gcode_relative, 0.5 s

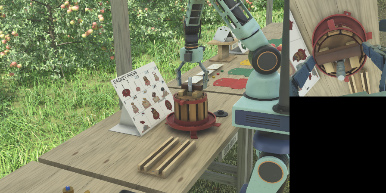R 402 -170 1010, 0 0 -100, -100 -1 0, 120. Base. Camera -276 1368 1509, 50 -81 -31, -86 -51 -6

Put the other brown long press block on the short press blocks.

G91 G1 X11.2 Y-26.0 Z23.2 A-0.6 B-0.7 C3.4 S106.2
